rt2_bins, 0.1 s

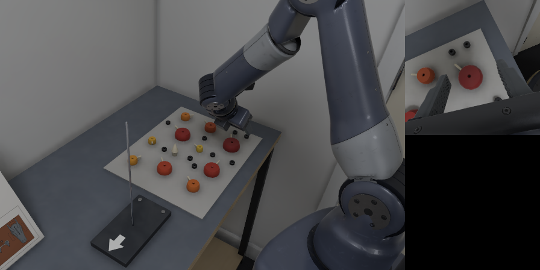R 493 -67 108, 20 -62 -76, -96 -30 0, 67. Base. Camera -69 516 661, 62 -51 -60, -58 -81 8

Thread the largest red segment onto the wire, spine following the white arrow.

0 131 129 122 127 127 129 99 128 128 128
